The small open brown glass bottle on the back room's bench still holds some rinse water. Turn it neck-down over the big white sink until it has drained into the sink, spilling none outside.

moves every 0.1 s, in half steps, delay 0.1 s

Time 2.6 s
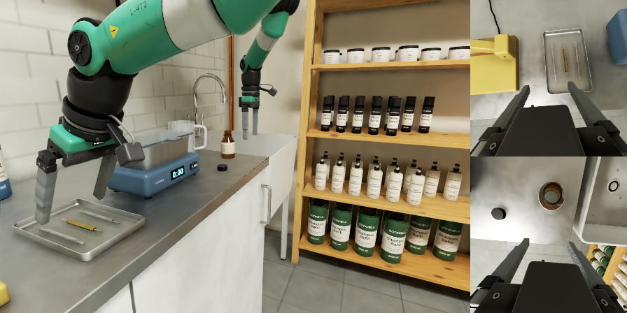C516 R512547485500600500543500590080e530443445 L434547340457588521543500590080e511468303

hold
R494512498504502502500
R482528496512504506500e502528472
R470544486522508512500e516568426
R462548478528510518500
R460550468532510522500
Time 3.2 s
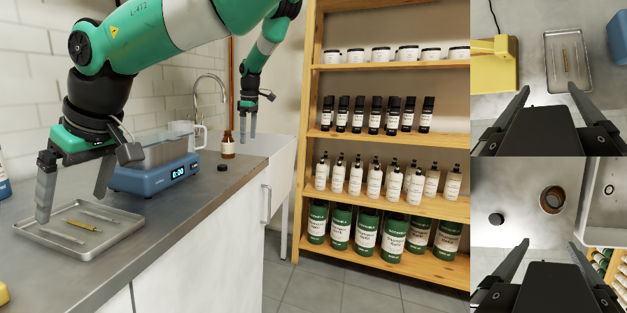C516 R508553483495599510546494589080e531451437 L434547340457588521543500590080e511468303

R460544460536512526500
R460530444540514534500
R462508426544514542500
R471474408544514550500
R481442398542514554500
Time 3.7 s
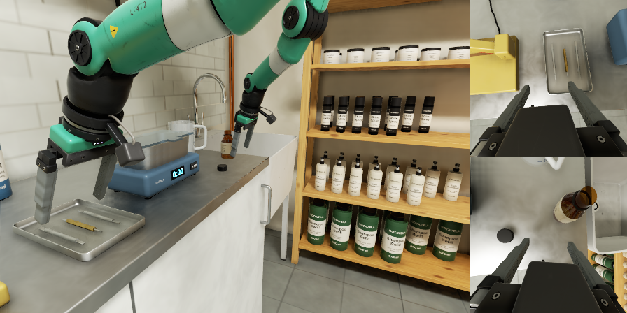C516 R500557469472587540558482579080e543466408 L434547340457588520543500590080e511468303

R491412396536512556500
R499390398532508556500
R505374406526506554500
R511366414522504550500
R512362422518502548500
